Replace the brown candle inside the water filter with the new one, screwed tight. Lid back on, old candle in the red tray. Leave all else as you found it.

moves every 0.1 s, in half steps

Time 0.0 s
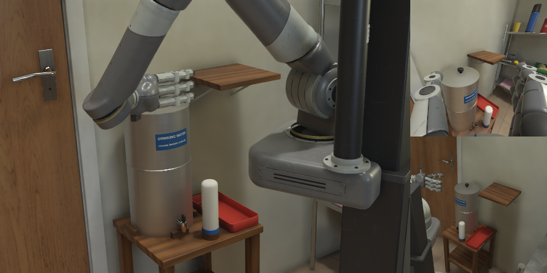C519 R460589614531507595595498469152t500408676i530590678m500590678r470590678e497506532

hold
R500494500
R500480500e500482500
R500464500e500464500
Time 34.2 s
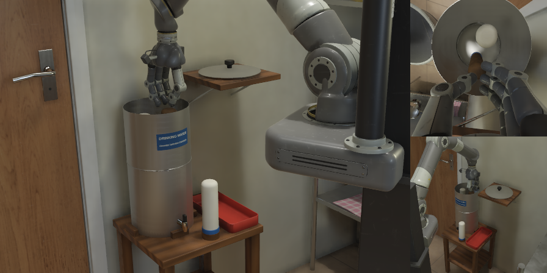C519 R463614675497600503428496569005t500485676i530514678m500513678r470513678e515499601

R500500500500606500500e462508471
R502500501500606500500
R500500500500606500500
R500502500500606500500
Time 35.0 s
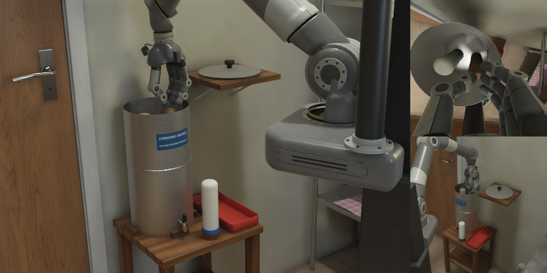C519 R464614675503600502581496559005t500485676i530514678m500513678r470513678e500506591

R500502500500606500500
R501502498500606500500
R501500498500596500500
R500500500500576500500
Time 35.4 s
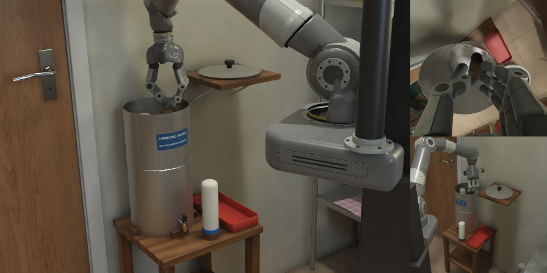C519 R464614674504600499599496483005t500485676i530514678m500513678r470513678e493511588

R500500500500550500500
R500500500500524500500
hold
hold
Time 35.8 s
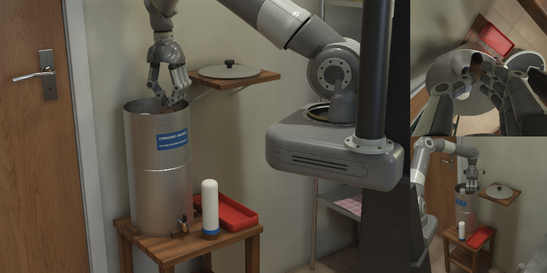C519 R464614674504600498592496460005t500485676i530514678m500513678r470513678e491513587

R502510501
R504520501
R503528500
R500526500500496500500
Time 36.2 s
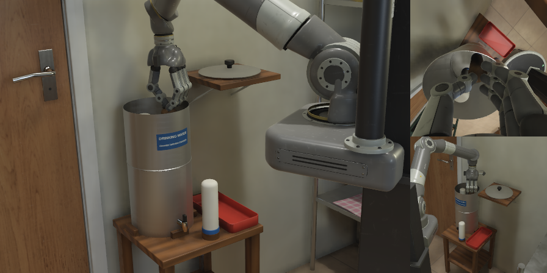C519 R464617675503600499592497461004t500486675i530514678m500513678r470513678e491514588

R503528500500478497500
R503526500498452496500t500497502
R504526498498424496500m500500501
R506526499500402497500t500496503
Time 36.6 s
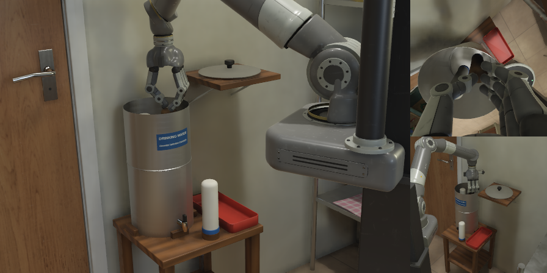C519 R464617675503600500600497494003t500487674i530514678m500513677r470513678e493512589

R506526499500394497500t500495503
R506526499498392496500
R506526499498392496500t500495503
R507526501501392496500t500495504m500502501
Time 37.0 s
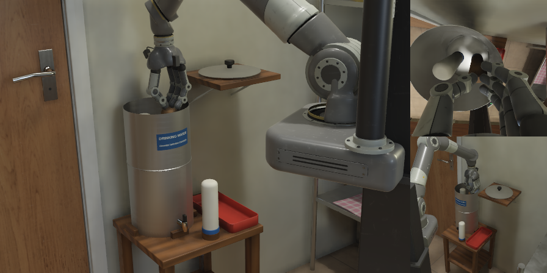C519 R463617675502600503573497569003t500486674i530514678m500512678r470513678e501506593

R507526501501392496500
R506526502500390497500t500495504m500502501
R506528502501390498500t500494504
R507528504503392497500
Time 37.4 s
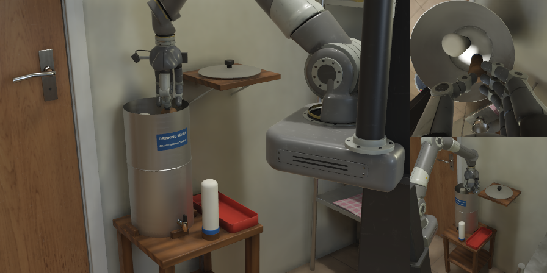C519 R463616675499600504498496600005t500485675i530514678m500514679r470513678e509502597

R506528502503392497500t500494504m500500499
R505528504501392498500t500493504
R506528505501392498500
R505530504502392501500
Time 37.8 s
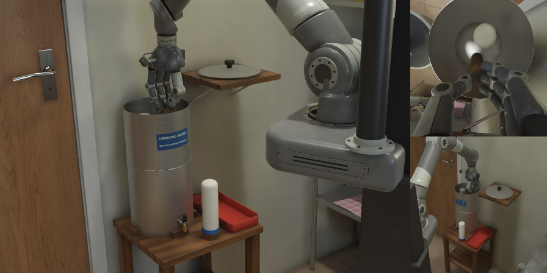C519 R463616674497600502426496567005t500486676i530514678m500514678r470513678e516500603

R502528504502392501500t500492504
R502528504500396500500
R500528503500398500500t500491504
R502528501500396503500t500490504
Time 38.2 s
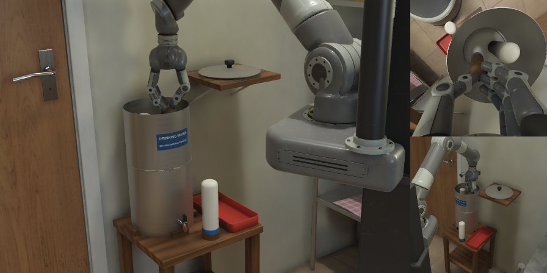C519 R464616674497600500400497494004t500487675i530514678m500514678r470513678e522501608

R502528501499396502500
R502528501499396502500t500489504
R502528501499412502500t500488504
R500526500499432502500t500487505
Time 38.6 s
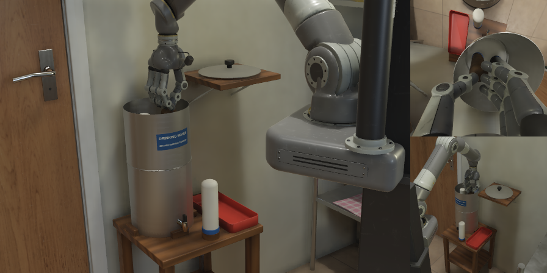C519 R464617674497600498430497428003t500488674i530514678m500514678r470513678e526502613

R500512500497458500500t500486505
R500494500t500486506m500500501
R500486503497512500500t500486505
R499486502499538502500t500499500
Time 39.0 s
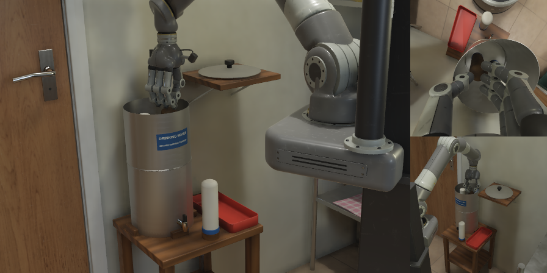C519 R464615675498600496441496419015t500476679i530514678m500514678r470513678e527502613

R498492499502566501500t500507497
R498498499500588500500t500509497
R500498500500598500500t500507497
R502500501500600500500
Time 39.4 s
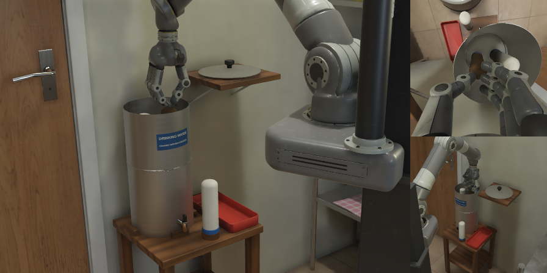C519 R464614675496600499405496469008t500482677i530514678m500514678r470513678e524500609

R500500500500602500500
R499500502500602500500
R500500500500600500500
R500500500500602500500
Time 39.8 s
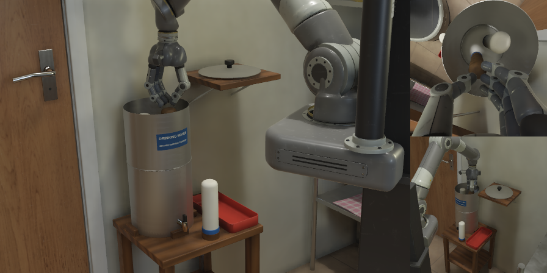C519 R464614675496600502411496545006t500484676i530514678m500514678r470513678e519499604

R500500500500602500500
R500502500500604500500
R503502500500606500500
R501500498501606498500
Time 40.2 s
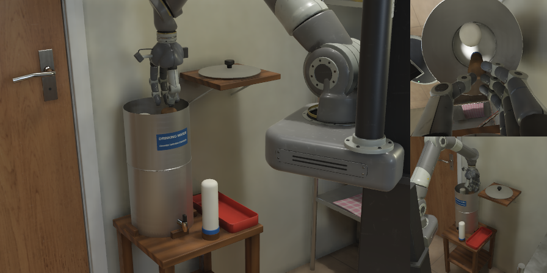C519 R464614675499600504471496596006t500484676i530514678m500514678r470513678e513500599

R500500500501606498500
R500500500500606500500
R502502501500606500500
R500500500500606500500
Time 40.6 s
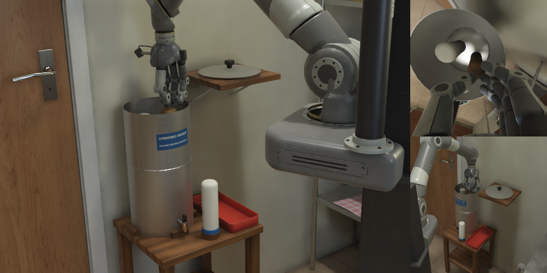C519 R464614675502600503550496586006t500484676i530514678m500514678r470513678e505503594

R500500497500606500500
R501500498501606498500
R502500501501606498500e461528481
R500502500500606500500
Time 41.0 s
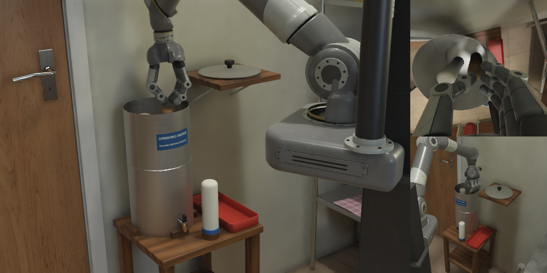C519 R464614675504600501598496521006t500484676i530514678m500514678r470513678e498507590

R498502499500596500500
R500500500500576500500
R500500500500552500500
R500502500500524500500
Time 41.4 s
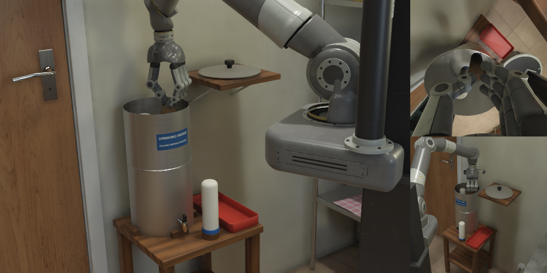C519 R464614675504600498593496463006t500484676i530514678m500514678r470513678e493512588

R500500500
hold
hold
R500510500
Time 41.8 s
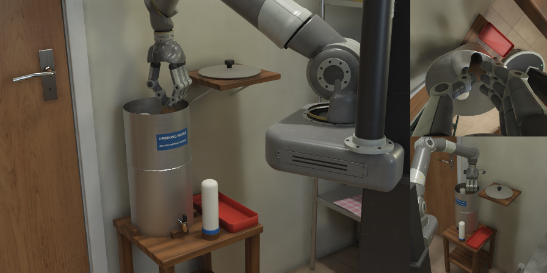C519 R464614675504600498592496461006t500484676i530514678m500514678r470513678e493512588

R500522500
R500528500
R500526500500496500500
R501528498498478499500t500499501
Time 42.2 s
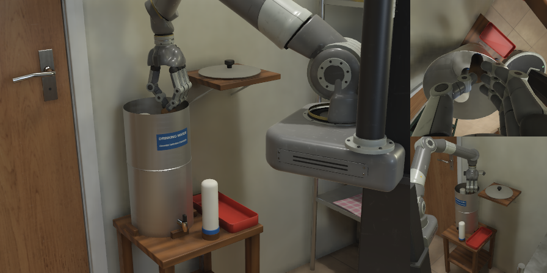C519 R464617675503600499593497464006t500485675i530514678m500514678r470513678e492513589

R501528498500454497500m500499500
R503526500500424497500
R503526500498402496500t500498502
R504526498498394496500
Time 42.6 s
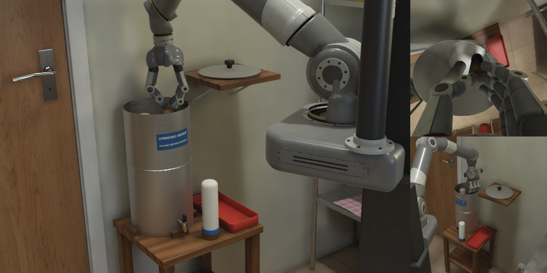C519 R464616675503600501597496524006t500485675i530514678m500514678r470513678e496509591

R506526499500392497500m500498500
R506526499500392497500t500498503
R507528501500392497500t500497503
R506528502500392497500m500498500
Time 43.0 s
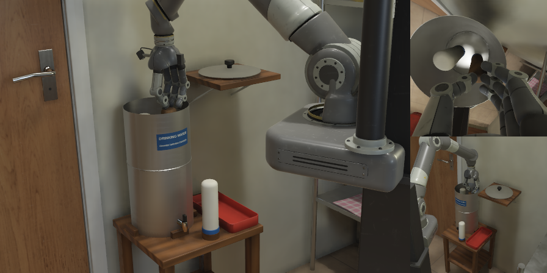C519 R463616675501600503548497588005t500485675i530514678m500514678r470513678e504504594

R506528502501392496500t500497503
R507528504503392497500m500499500
R507528504501392498500m500501500
R506528505501392498500t500496503
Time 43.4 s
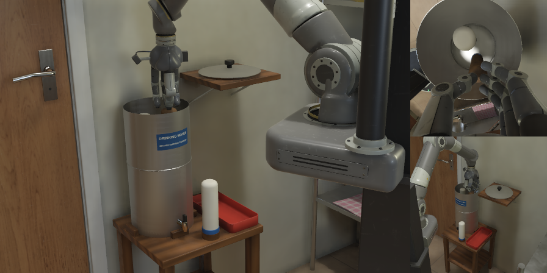C519 R463616674498600503468497595004t500486675i530514678m500513678r470513678e511501599

R505528507503392500500
R505528507503394500500
R505528507503396500500t500495503
R503528505502396501500
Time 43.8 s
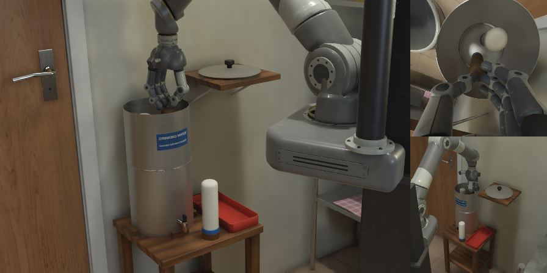C519 R464616674496600502410496543004t500486675i530514678m500513678r470513678e518500604

R500528503502396501500
R500528503502398501500
R500528503500396500500t500493504
R500528503499396502500
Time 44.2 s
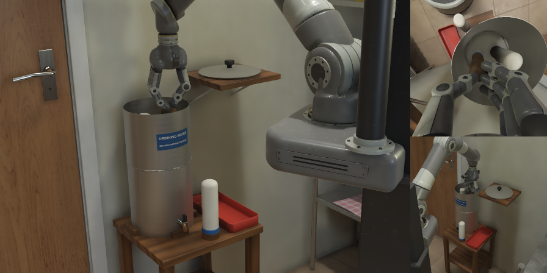C519 R464616674497600499406497467003t500487675i530514678m500514678r470513678e524501610

R499528502499396502500t500491504
R500528500499410502500
R500528500497430500500t500489504
R500514500497456500500
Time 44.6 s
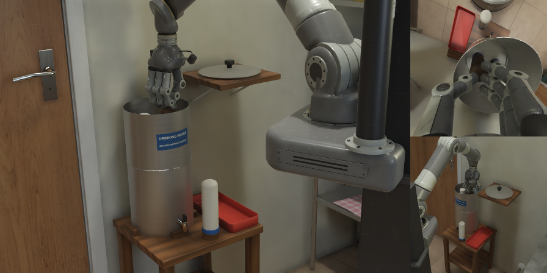C519 R464616675498600498442497419003t500487675i530514678m500514678r470513678e527503614

R500496500t500488504
R500486500499510502500t500488504
R500486500499536502500t500497501
R500492500499562502500t500505498
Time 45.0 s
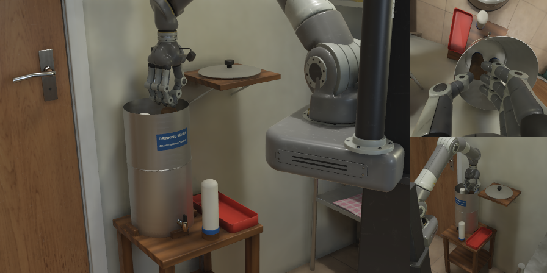C519 R464614674497600497430496429013t500477679i530514678m500514678r470513678e528502613

R499498502500586500500t500507497
R500500500500598500500
R500500500500600500500
R500500500500602500500
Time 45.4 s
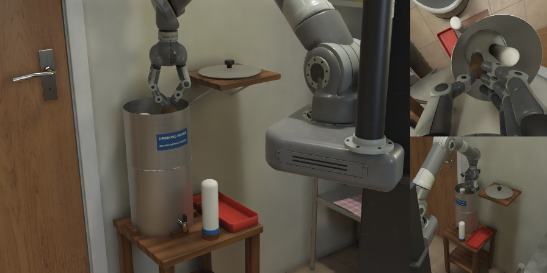C519 R464614675496600500400496496007t500483676i530514678m500514678r470513678e524500609

R500500500500602500500
R500500500500602500500
R500500500500602500500
R500500500500600500500
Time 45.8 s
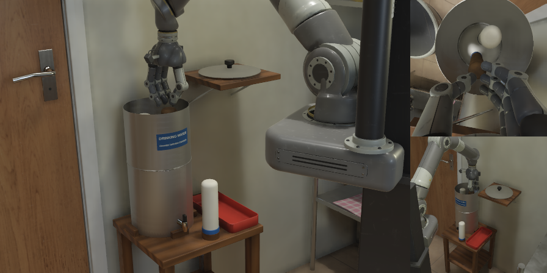C519 R464614675497600503427496568007t500484676i530514678m500514678r470513678e519499603

R500500500501600498500
R502502501501602498500
R500502500500604500500
R501500498500604500500
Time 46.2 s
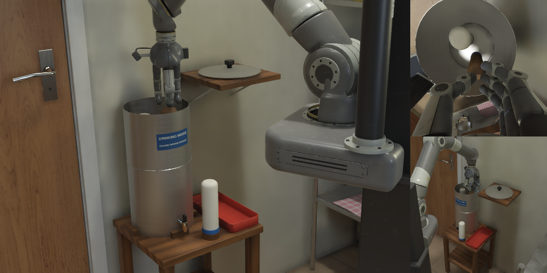C519 R464614675500600504497496600007t500484676i530514678m500514678r470513678e512500598

R501498498500606500500
R500500500500606500500
R502502501501606498500
R502502501501606498500
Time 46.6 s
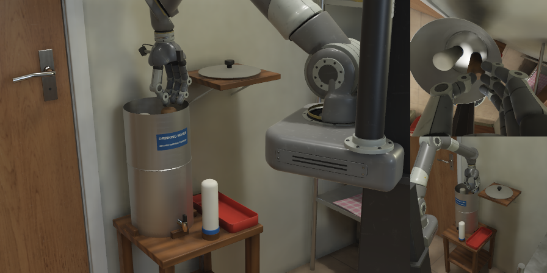C519 R464614675503600503571496570007t500484676i530514678m500514678r470513678e505503594

R498500499500606500500
R498500499500606500500
R501502498500606500500
R501500498500600500500
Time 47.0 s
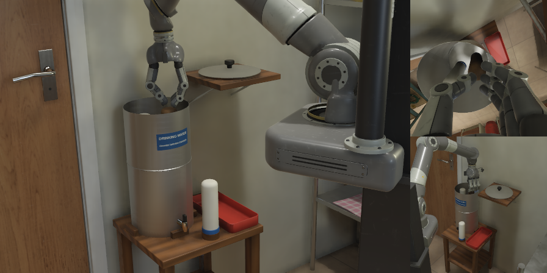C519 R464614675504600500600496496007t500484676i530514678m500514678r470513678e498508591

R500500500500580500500
R500500500500556500500
R500500500501530498500
hold
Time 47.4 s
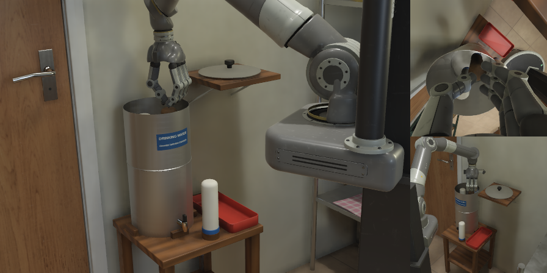C519 R464614675504600499592496460007t500484676i530514678m500514678r470513678e494511589

hold
hold
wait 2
R501502498
hold
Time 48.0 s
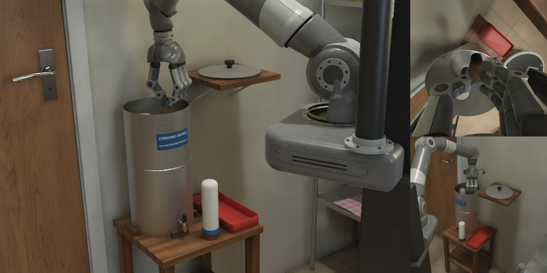C519 R464614674504600499592496461007t500484676i530514678m500514678r470513678e494511589

hold
R500502500
R502510501
R503520503
R502526501
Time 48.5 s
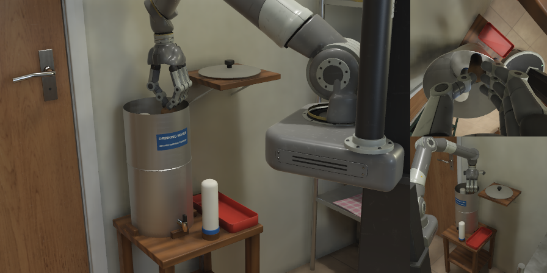C519 R464615675504600499592496461007t500484676i530514678m500514678r470513678e494511589

R502528501500496500500
R503528500498478499500
R504528498497454497500
R504528498498424496500t500498502
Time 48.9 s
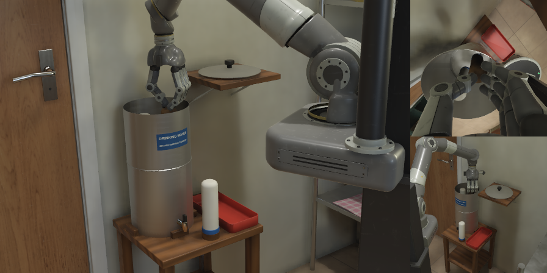C519 R464616675503600500597497478005t500485674i530514678m500514678r470513678e495510590

R506528499500402497500
R506528499500394497500t500498503m500499501
R506528499501392496500
R507528501501392496500t500498503
